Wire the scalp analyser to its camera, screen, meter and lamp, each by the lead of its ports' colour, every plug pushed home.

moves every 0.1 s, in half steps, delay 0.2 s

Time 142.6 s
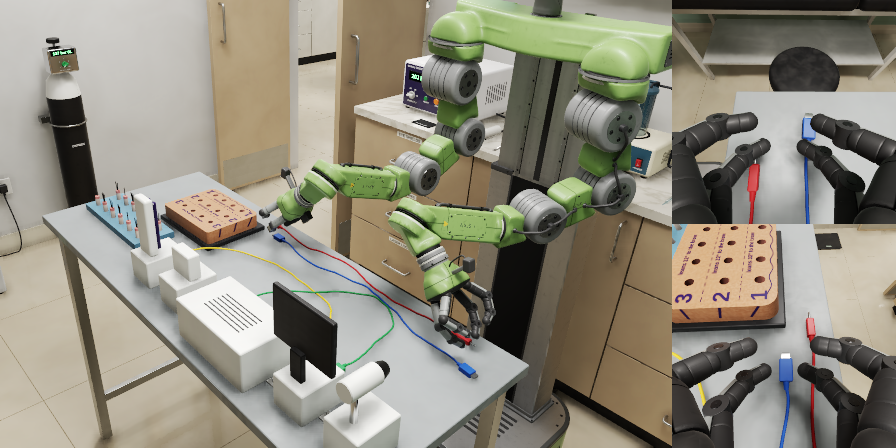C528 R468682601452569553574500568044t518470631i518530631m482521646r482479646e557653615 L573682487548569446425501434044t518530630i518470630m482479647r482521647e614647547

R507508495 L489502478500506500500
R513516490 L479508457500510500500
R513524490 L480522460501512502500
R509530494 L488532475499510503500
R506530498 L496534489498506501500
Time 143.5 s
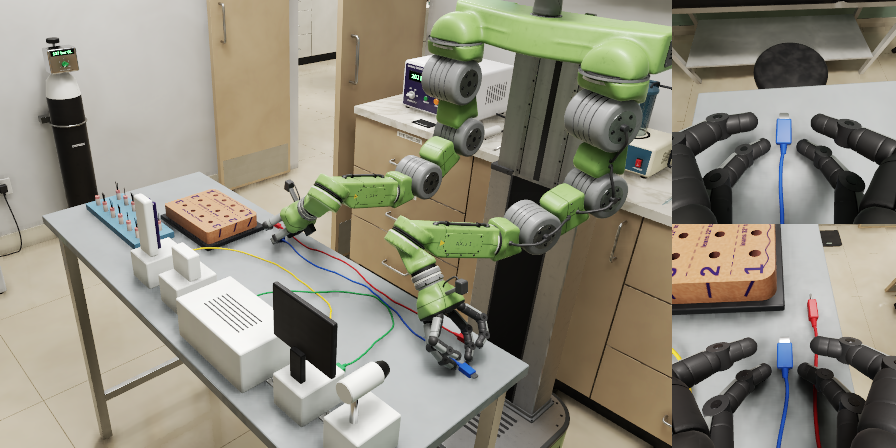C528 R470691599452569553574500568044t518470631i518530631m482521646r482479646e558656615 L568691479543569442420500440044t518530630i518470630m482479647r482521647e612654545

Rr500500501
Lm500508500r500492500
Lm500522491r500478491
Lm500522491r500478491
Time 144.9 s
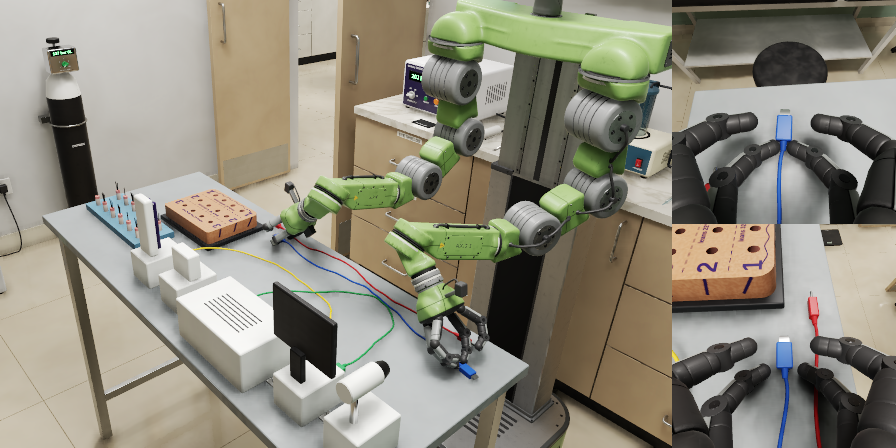C528 R470691599452569553574500568044t518470631i518530631m482513645r482478646e558656616 L568691479543569442420500440044t518530630i518470630m482489644r482511644e612654545

Rm500481489r500522491
Rm500480487r500521491
hold
hold
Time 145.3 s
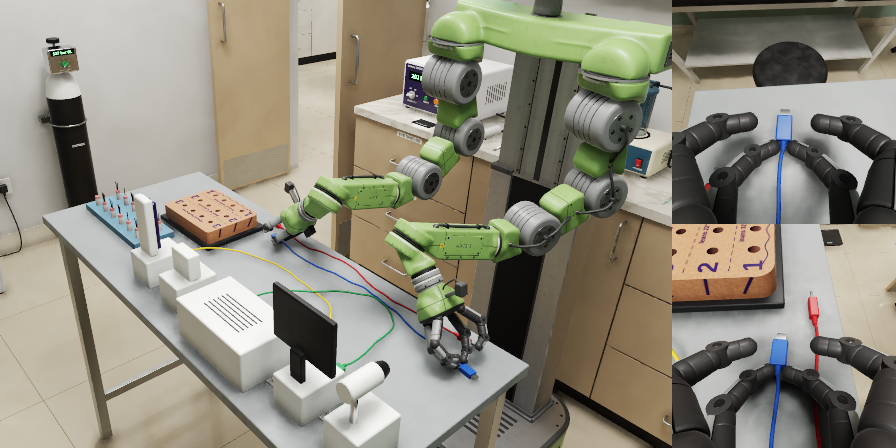C528 R470691599452569553574500568044t518470631i518530631m482504640r482482646e558656615 L568691479543569442420500440044t518530630i518470630m482489644r482511644e612654545

hold
Rm500483489r500520491
hold
hold
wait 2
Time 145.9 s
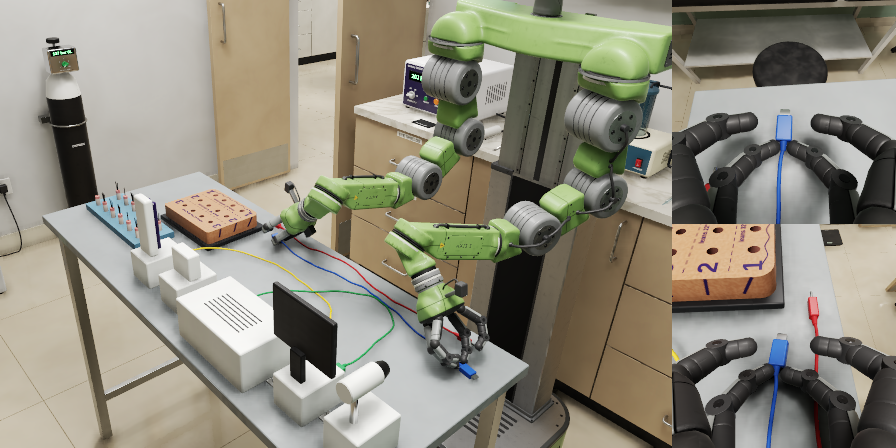C528 R470691599452569553574500568044t518470631i518530631m482504639r482482646e558656615 L568691479543569442420500440044t518530630i518470630m482489644r482511644e612654545

R501500502
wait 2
Rm500505503r500496500
Rm500516503r500493500
R501500502r500490500
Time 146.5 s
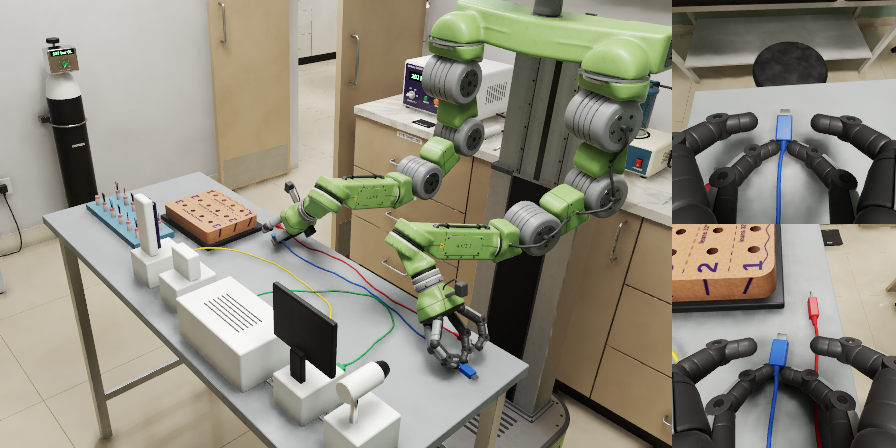C528 R470691599452569553574500568044t518470631i518530631m482504640r482482646e558656616 L568691479543569442420500440044t518530630i518470630m482489644r482511644e612654545

Rm500515502r500492500
Rm500509501r500495501
Rm500504500r500500501
Rm500501500r500506501
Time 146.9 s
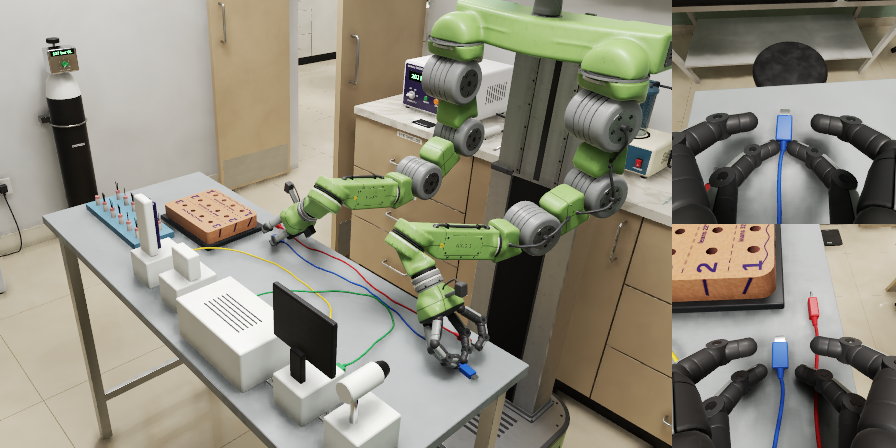C528 R470691599452569553574500568044t518470631i518530631m482521643r482474646e558656616 L568691479543569442420500440044t518530630i518470630m482489644r482511644e612654545

Rm500499500r500510501
Rr500514500
Rr500513499
Rr500508498
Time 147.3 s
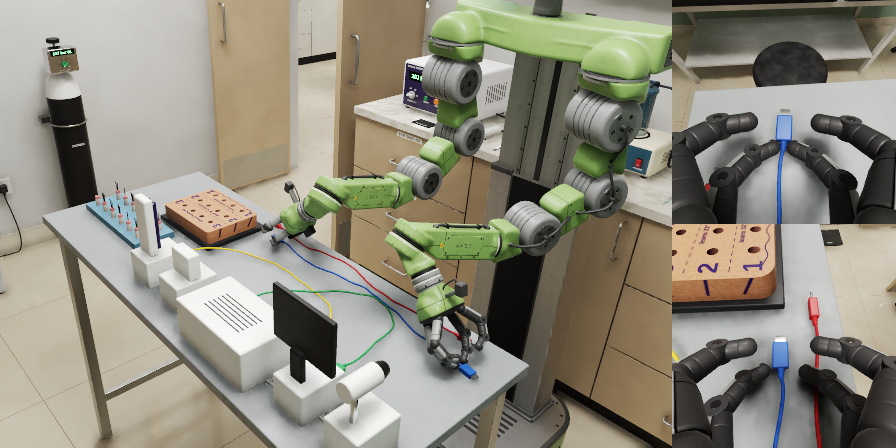C528 R470691599451569553574500568044t518470631i518530631m482522643r482481647e558656616 L568691479543569442420500440044t518530630i518470630m482489644r482511644e612654545

Rr500499497
Rr500490498
R503480501m500500501r500487500
R503448501m500500502r500492502
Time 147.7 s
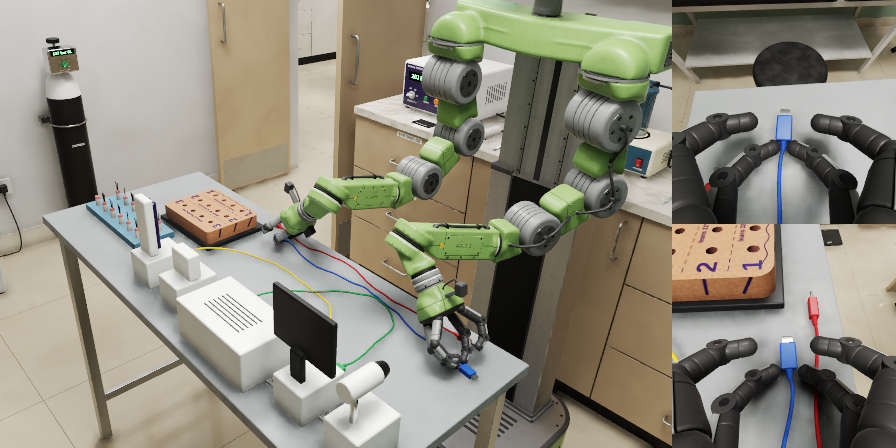C528 R470691599452570553574499568044t518470631i518530631m482522643r482485644e558656616 L568691479543569442420500440044t518530630i518470630m482489644r482511644e612654545

R503442501m500500503r500498502
R502468499
R501492502500502500500
Rm500499501
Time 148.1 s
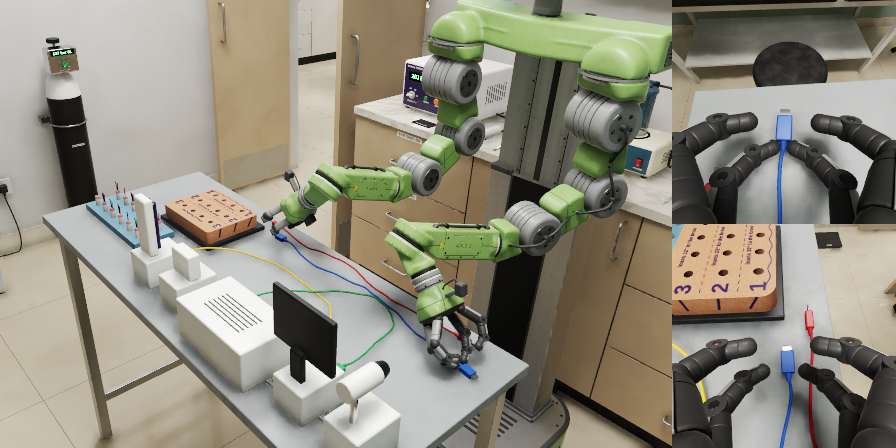C528 R470682599452570553574500568044t518470631i518530631m482522646r482478646e558653615 L568691479543569442420500440044t518530630i518470630m482489644r482511644e612654545

hold
R504508500501498502500
R508526503501494502500
R510538505500494500500
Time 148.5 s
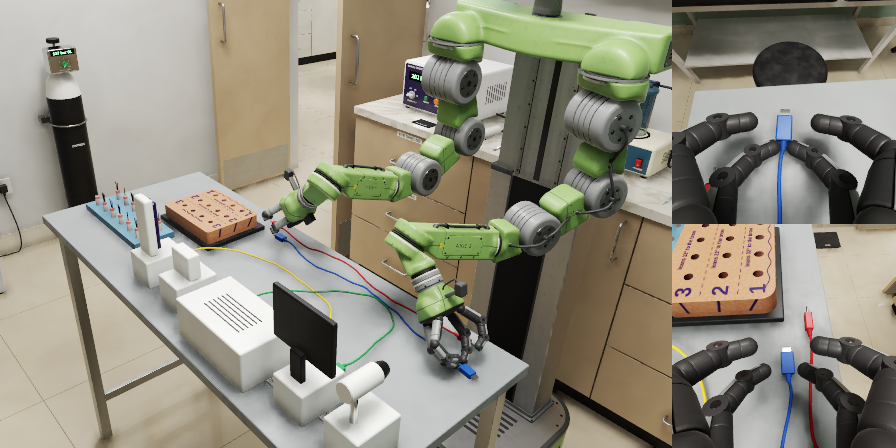C528 R470683599451569553574500568044t518470631i518530631m482521647r482478646e558654615 L568691479543569442420500440044t518530630i518470630m482489644r482511644e612654545

R506538504500496500500
R503526501
hold
hold
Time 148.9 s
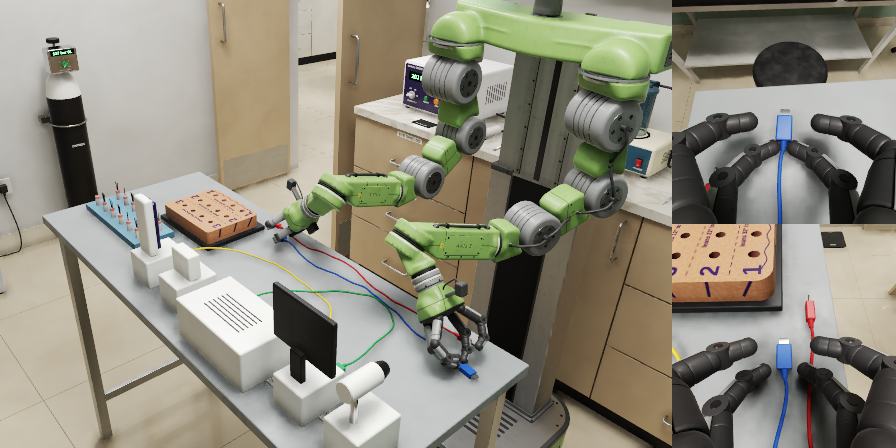C528 R471690599450569552572500570044t518470631i518530631m482521647r482478646e560657617 L568691479543569442420500440044t518530630i518470630m482489644r482511644e612654545

hold
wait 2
Rm500483497r500516498
Rm500478491r500522491
Rm500478490r500522490
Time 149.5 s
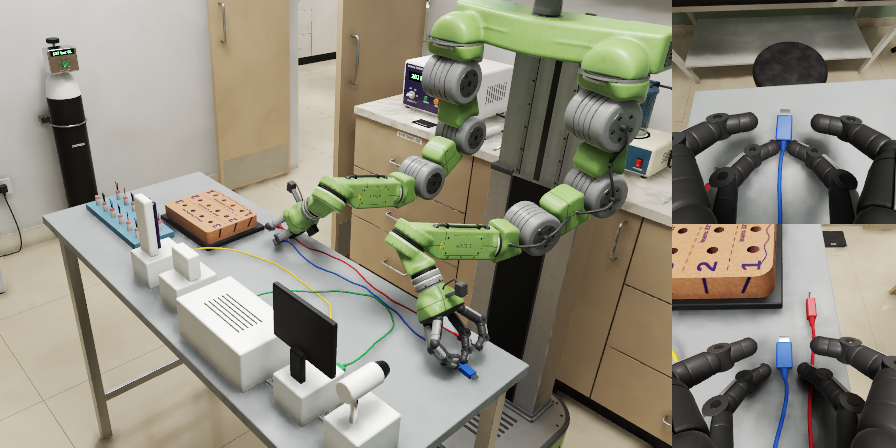C528 R471691599450569552572500570044t518470631i518530631m482518646r482482646e560657617 L568691479543569442420500440044t518530630i518470630m482489644r482511644e612654545

Rm500479489r500521489
Rm500479489r500521489
hold
hold
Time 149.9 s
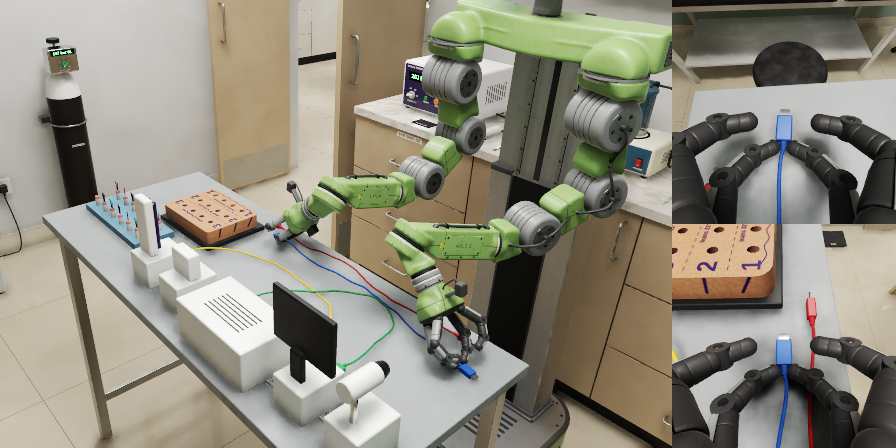C528 R471691599450569552572500570044t518470631i518530631m482511644r482489644e560657617 L568691479543569442420500440044t518530630i518470630m482489644r482511644e612654545

hold
hold
R504466494 L499466503
R507432484500498500500 L494432502500504500500
R507412469500486500500 L491412495500514500500
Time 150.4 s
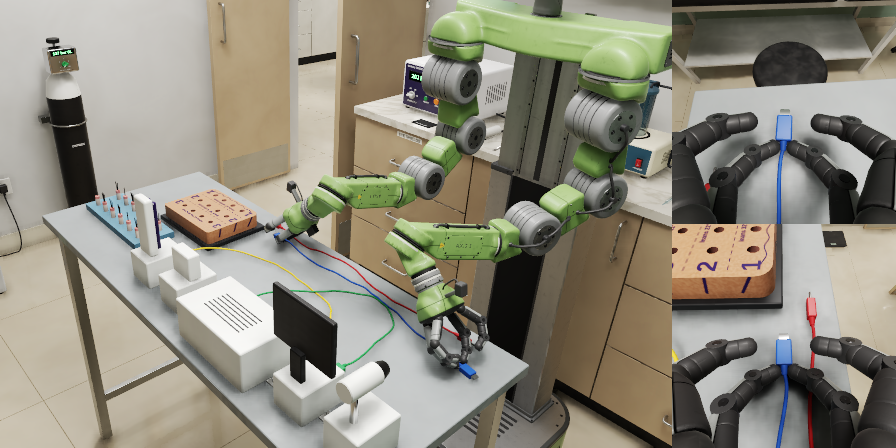C528 R471688599450569552572500570044t518470631i518530631m482511644r482489644e560656617 L568688479543569442420500440044t518530630i518470630m482489644r482511644e612653545

R508408454500472500500 L490408487500526500500
R505410440500458500500 L489412472500538500500
R499418427500450500500 L487418456500546500500
R496432418500446500500 L489432440500550500500
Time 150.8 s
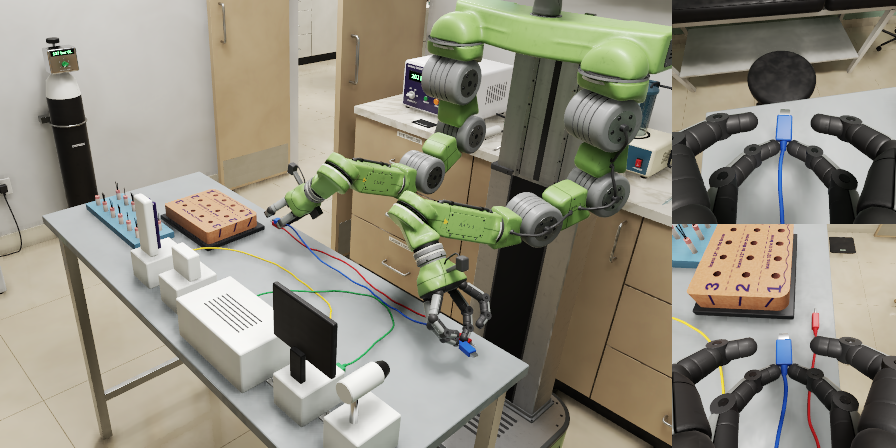C528 R472672591443569544561500580044t518470631i518530631m482511644r482489644e560651615 L565672477534570437412500452044t518530630i518470630m482489644r482511644e613647545

R492444409500442500500 L489444427498552501500
R498462402500446500500 L484462433498550501500
R507476396498452501500 L479476446498546501500
R512488394498454501500 L474488455498542501500
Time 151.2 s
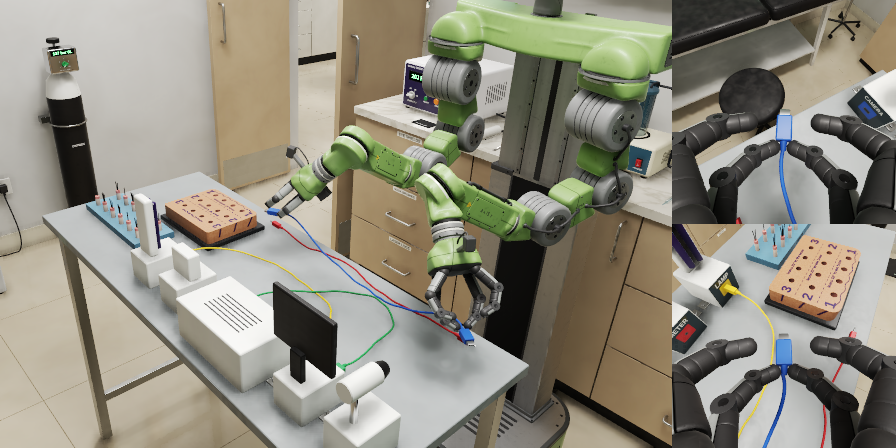C528 R470658572430569518524499597044t518470631i518530631m482511644r482489644e559648612 L561658463509570429401500487044t518530630i518470630m482489644r482511644e616647542

R514496394498454501500 L471496460499540503500
R519508394498456501500 L469506465501540502500
R521514395497456499500 L468514467500542500500
R522522397497456499500 L466522475498540501500
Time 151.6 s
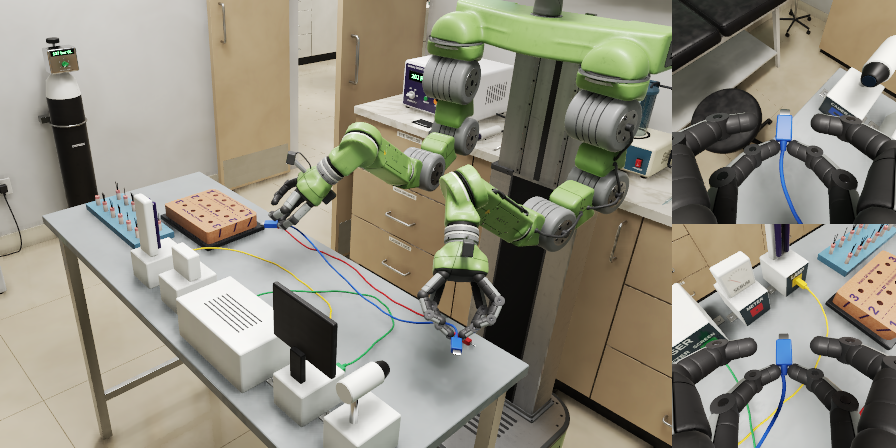C528 R473656545428569491487499599044t518470631i518530631m482511644r482489644e558648606 L554657452485570430402500522044t518530630i518470630m482489644r482511644e617648538

R525530400498456501500 L465532482501540502500
R529540403498456501500 L463540487501540502500
R533548408497454499500 L463546493501540502500
R534554416499454498500 L463554504501540502500
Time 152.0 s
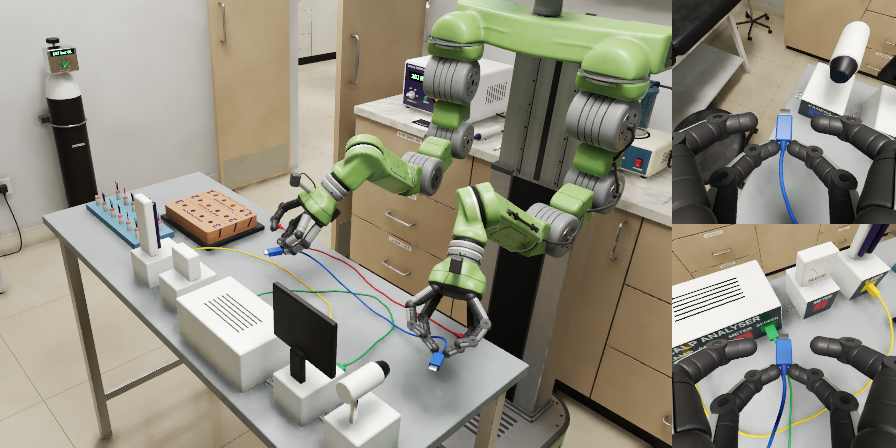C528 R477661525434569472460499592044t518470631i518530631m482511644r482489644e557649602 L546661448467570436411500546044t518530630i518470630m482489644r482511644e618651535

R532560429499460498500 L465560509500538500500
R524566452497472499500 L475568508500526500500
R512566476497486499500 L490566502501512502500
R503544492 L499542503
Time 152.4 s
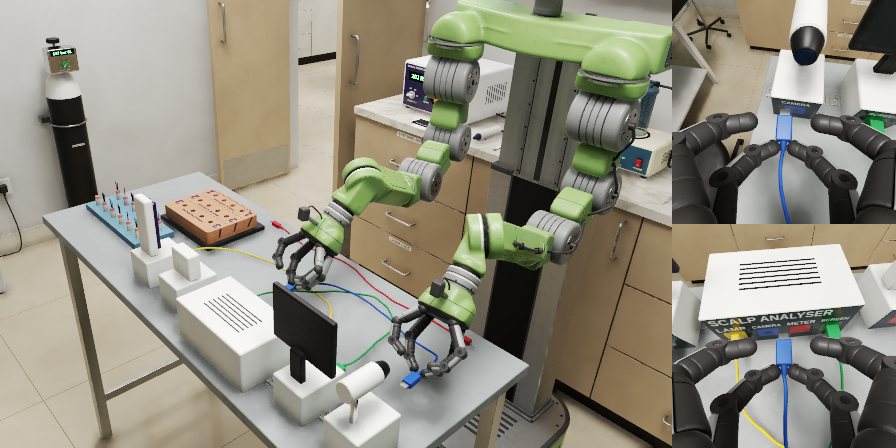C528 R484675506446570453434499575044t518470631i518530631m482511644r482489644e557652600 L538675448450570448428501570044t518530630i518470630m482489644r482511644e619654534

L501516504
hold
hold
hold
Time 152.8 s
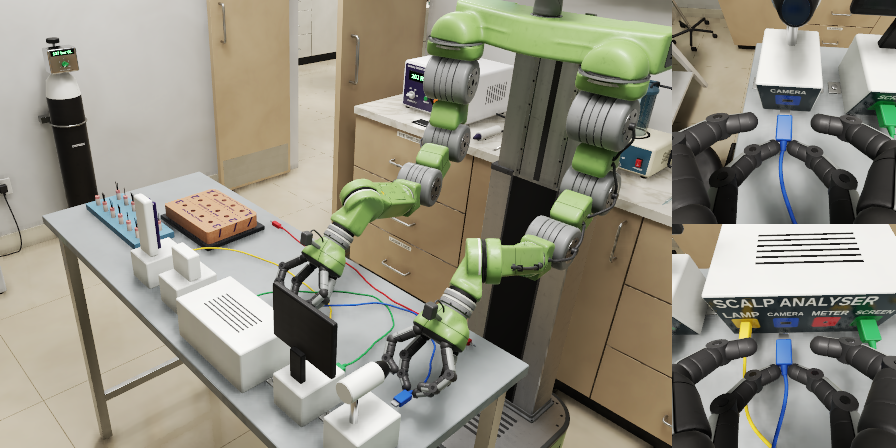C528 R485680505447570451432500573044t518470631i518530631m482511644r482489644e557654600 L537680448449569449429500571044t518530630i518470630m482489644r482511644e620656534

hold
L499498503
hold
hold
L501498504
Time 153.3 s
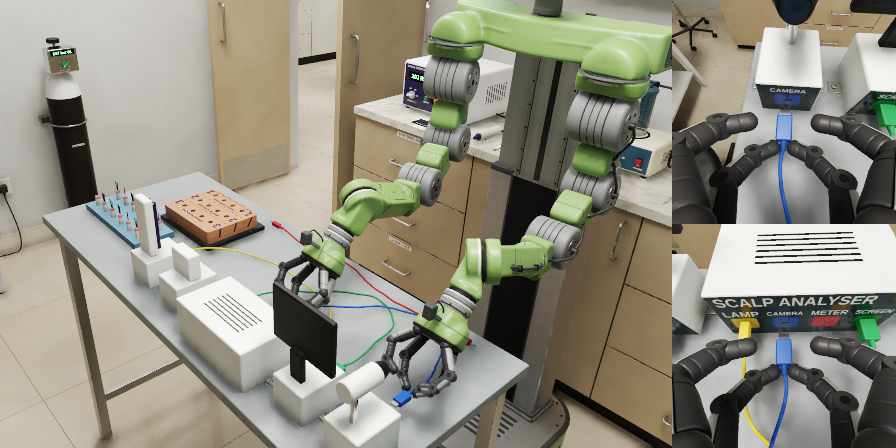C528 R485680505448570451432500573044t518470631i518530631m482511644r482489644e557654600 L537680448449569449429500571044t518530630i518470630m482489644r482511644e620656534

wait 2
R490510495 L491510495500502500500
R481518490 L485520489500504500500
R480514488 L484516487
R485504489 L487504490
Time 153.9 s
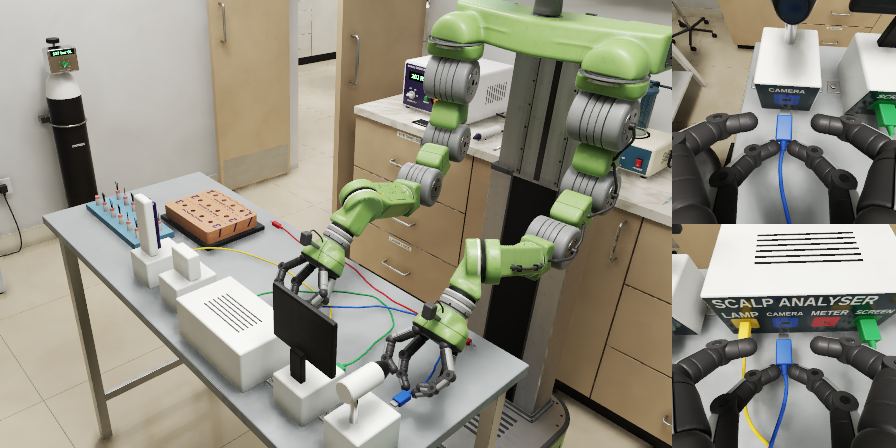C528 R483682504447570451432500573044t518470631i518530631m482511644r482489644e556654599 L536682447449570450430500571044t518530630i518470630m482489644r482511644e619656533

R488500492 L488498492
R491498493 L490496491
R490498491 L490498491
R487500490 L487500490
